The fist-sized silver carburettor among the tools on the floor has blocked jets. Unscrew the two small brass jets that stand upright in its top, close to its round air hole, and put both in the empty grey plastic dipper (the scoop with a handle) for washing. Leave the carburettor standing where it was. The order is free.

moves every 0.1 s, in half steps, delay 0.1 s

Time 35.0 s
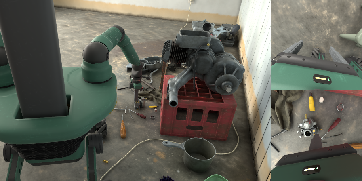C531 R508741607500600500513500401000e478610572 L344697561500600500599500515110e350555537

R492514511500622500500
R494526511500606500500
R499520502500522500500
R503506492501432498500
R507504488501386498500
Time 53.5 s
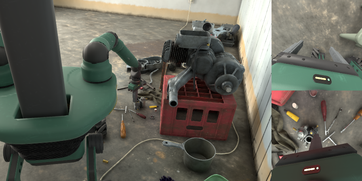C531 R507745609500600499451500413000e469619573 L344697561500600500599500515110e350555537

R508504489500378500500
R509504492499376502500
R510504493499374502500
R511504496499374502500
R511500498500384500500
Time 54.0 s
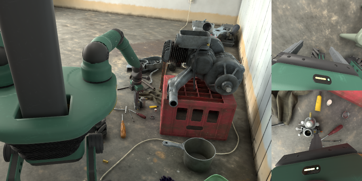C531 R509744607500600500555500417000e476614572 L344697561500600500599500515110e349555537

R507490498500430500500e512488497
R501478498500480500522
R494478505500508500500
R486488509500518500500
R488496506500516500500
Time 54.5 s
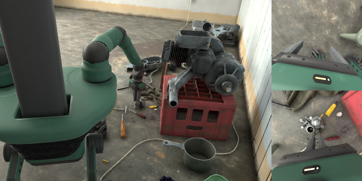C531 R509742608500600500581500442021e479611572 L344697561500600500599500515110e349555537

R495498504500512500500
R499498502500508500500
hold
hold
R496502499500500500492
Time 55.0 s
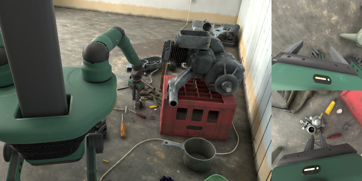C531 R508742608500600500576500435022e477612572 L344697561500600500599500515110e349555537

R494508501
R494510501
R498510499
R500508500
R500506500500500500486
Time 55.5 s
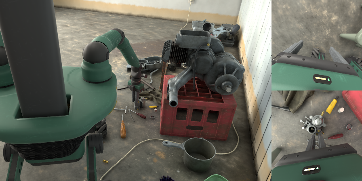C531 R507745608500600500576500435014e477614572 L344697561500600500599500515110e349555537

R500502500
hold
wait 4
R500494500
R500488500
R500484500
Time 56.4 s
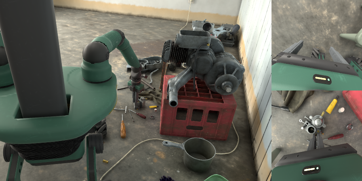C531 R508745609500600500576500435006e477615572 L344697561500600500599500515110e349555537

R498484499
R498488499
R500492500
hold
hold
R500488500
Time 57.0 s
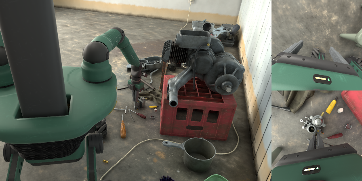C531 R507743609500600500576500435006e477612572 L344697561500600500599500515110e349555537

R500476500
R500466500
R500462497
R496450485500502500500
R491442466500506500500
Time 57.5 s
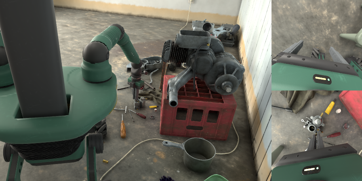C531 R507737608500600500576500435006e477607572 L344697561500600500599500515110e349555537

R483448432500512500500
R475462401500520500500
R470470380497524500500
R469476372497524500500
R469480369499524502500
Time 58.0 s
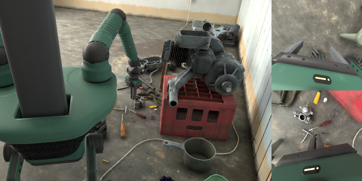C531 R502726589500600501567500426006e479586569 L344697561500600500599500515110e349555537

R470482367499526502500
R480482367499524502500
R495482371499522502500
R518486376499518502500
R540492380499516502500
